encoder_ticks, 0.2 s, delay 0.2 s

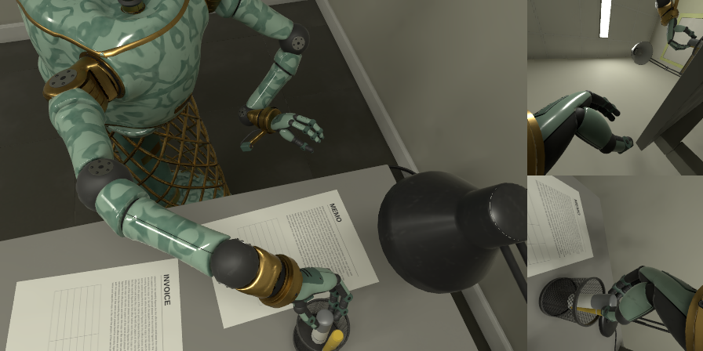R joints 104 36 72 42 -55 -50 -73, 595 -259 885, 43 -24 -87, 49 87 0, 18, tips 12 24 104, 17 55 105, 4 54 105. L joints 58 28 44 103 -64 116 -54, 397 108 759, 96 -8 -26, -26 2 -97, 40, tips 13 -13 104, 18 -65 105, 4 -66 105. Torso joints 553. Camera 602 -443 1505, -29 47 -84, 85 53 0
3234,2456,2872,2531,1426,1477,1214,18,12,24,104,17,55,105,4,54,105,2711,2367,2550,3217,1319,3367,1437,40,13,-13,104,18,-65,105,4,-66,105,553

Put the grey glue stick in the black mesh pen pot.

3187,2471,2881,2558,1418,1525,1207,4,13,36,101,17,46,102,3,50,103,2712,2367,2550,3218,1319,3368,1437,40,13,-13,104,18,-65,105,4,-66,105,552
